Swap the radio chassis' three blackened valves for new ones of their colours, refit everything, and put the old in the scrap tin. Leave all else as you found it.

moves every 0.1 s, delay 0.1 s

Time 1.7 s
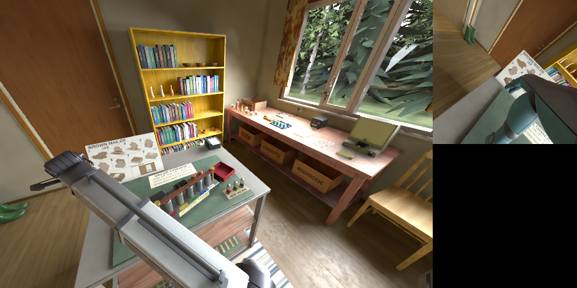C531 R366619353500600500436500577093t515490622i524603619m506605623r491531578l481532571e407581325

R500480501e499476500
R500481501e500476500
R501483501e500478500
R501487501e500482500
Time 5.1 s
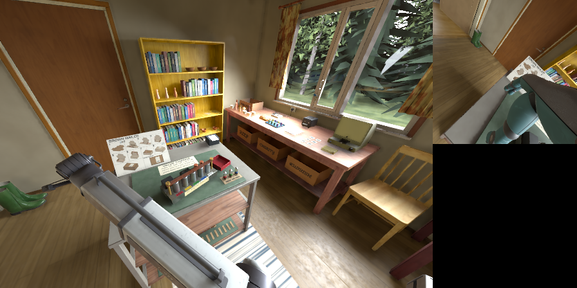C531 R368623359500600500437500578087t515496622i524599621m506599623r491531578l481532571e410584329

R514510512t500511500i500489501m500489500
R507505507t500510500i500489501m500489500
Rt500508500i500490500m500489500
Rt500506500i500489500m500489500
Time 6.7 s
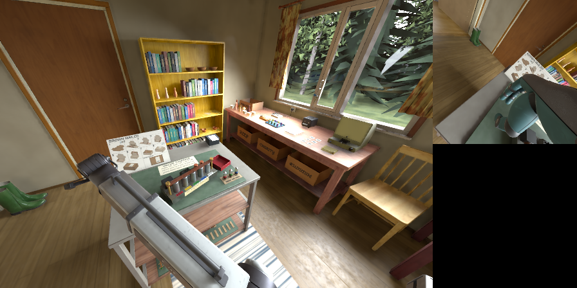C531 R375628364500600500437500578033t515524621i523572623m506572622r492531578l482532570e416588334

R527511521500507500500i500501500
R534514527500511500500
R536515529500515500500
R537515529500518500500
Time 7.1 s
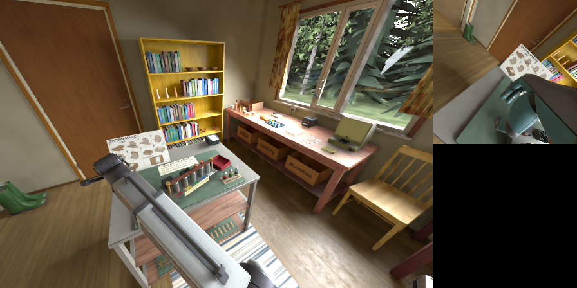C531 R386632372500600500445500584037t515521622i524574623m506573623r492532578l482532570e424591338

R537515529500520500500
R537515529500520499500
R536515529500519499500
R536515529501519499500
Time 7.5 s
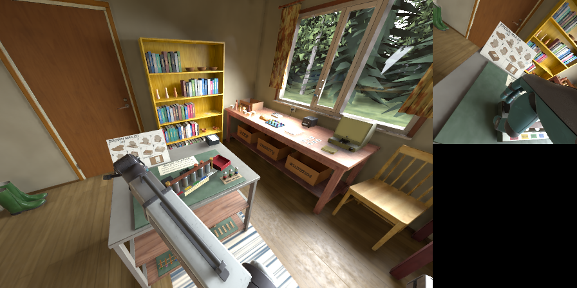C531 R402638384499600499471501596037t515521622i524574623m506573623r492532578l482532570e432597344

R537515529501519499500
R536515529500517500500
R535515528500514500500
R530512524500509499500
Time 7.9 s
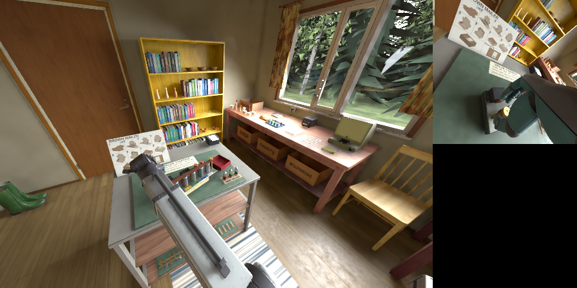C531 R417644396499600499498501600037t515521622i524573623m506573623r492532578l482532570e439602352

R521509517500504499500
R511505509
R504503504
hold
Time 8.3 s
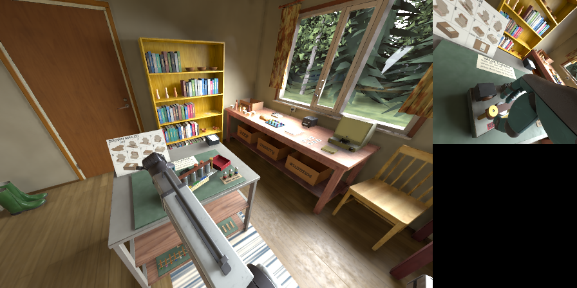C531 R427648404499600499506501600037t515521622i524573623m506573623r492532578l482532570e445604358

hold
hold
R499506500
R499512500
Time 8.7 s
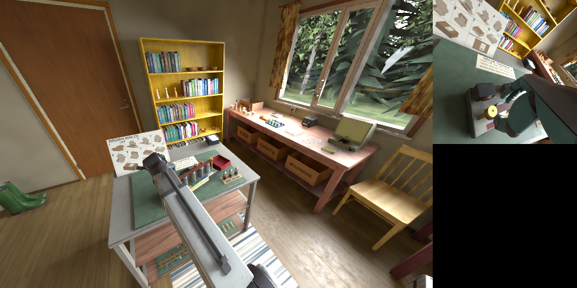C531 R427648404500600500506500600037t515521622i524573623m506573623r492532578l482532570e445605358

R498518501
R498522501
R498519501
R500513501t500503500i500499500m500498500
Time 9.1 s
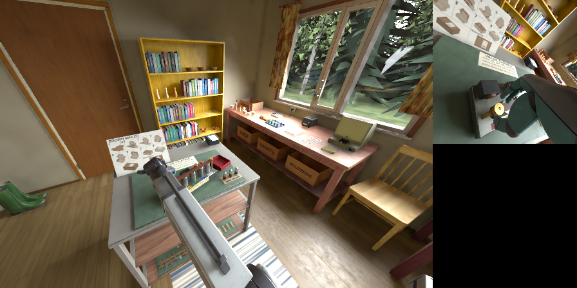C531 R426655404500600500506500600037t515521622i524573623m506573623r492532578l482532570e444610358

R501507501t500506500i500496500m500495500
R501504501i500496500
Rt500505500i500496500m500495500
Rt500504500i500496500m500495500
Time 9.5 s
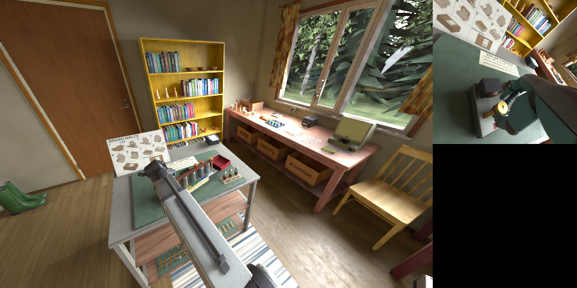C531 R426658404500600500506500600028t515527622i524570623m506569623r492532578l482532570e444613358

Rt500504500i500496500m500495500
Rt500504500i500495500m500495500
Rt500499500i500495500m501500500
Ri500495500
